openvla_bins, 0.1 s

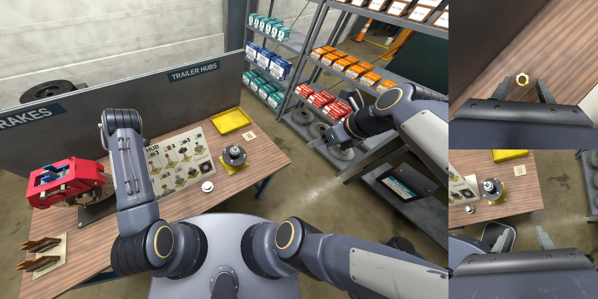R 316 -23 498, -14 27 95, 93 -31 22, 54. L -456 -20 907, 14 26 96, 93 31 -22, 56. Base. Head 0 55. Camera 779, 0 -57 -82

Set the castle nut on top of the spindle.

128 128 128 128 128 128 125 128 130 131 128 127 127 129 128 128 128 128 128
